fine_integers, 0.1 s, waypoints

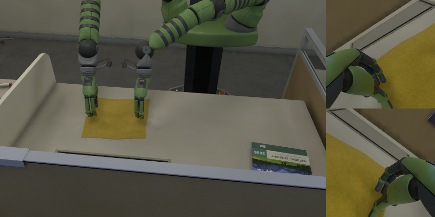R 723 -486 40, -4 0 -100, 100 8 -4, 42, tips 15 12 146, 23 69 144, 6 70 144. L 710 -290 40, -5 0 -100, -100 -8 5, 41, tips 15 -13 146, 23 -69 144, 6 -70 143. Camera 1658 -110 836, -77 -7 -63, -10 99 1
72293,-48615,4026,-21098,-22818,444,4217,1545,1249,14635,2313,6946,14364,599,6986,14363,70996,-29007,3986,22817,-21061,-545,4135,1507,-1332,14637,2319,-6946,14364,573,-6989,14348

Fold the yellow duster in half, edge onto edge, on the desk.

72322,-48678,3992,-21129,-22827,435,4180,1529,1219,14618,2308,6947,14328,598,6993,14358,70943,-29226,3930,22786,-21096,-497,4240,1491,-1159,14608,2290,-6975,14383,576,-6943,14350
